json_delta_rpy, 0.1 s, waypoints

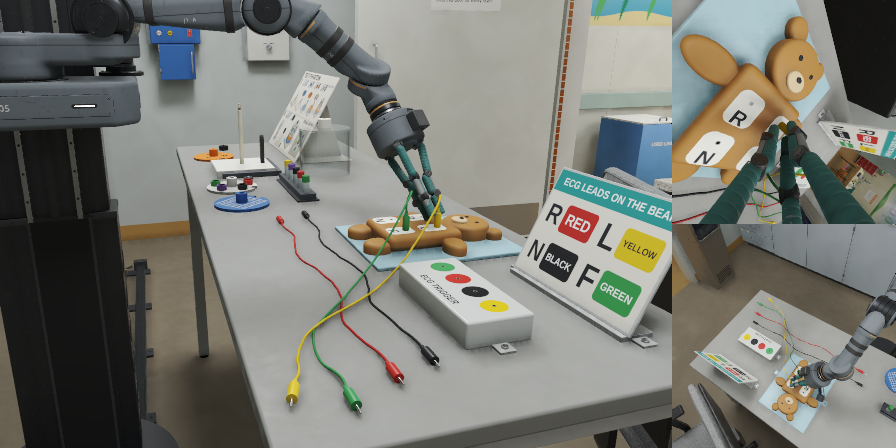R 323 709 919, 54 24 -81, -4 96 26, 15. Base. Camera 1302 194 1232, -91 30 -30, 31 95 0

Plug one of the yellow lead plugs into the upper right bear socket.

{"arm": {"position": {"x": -0.8, "y": -0.7, "z": 2.0}, "grip": 0.19}, "base": {"forward": -0.4, "left": 0.0, "turn_left": 0.0}}
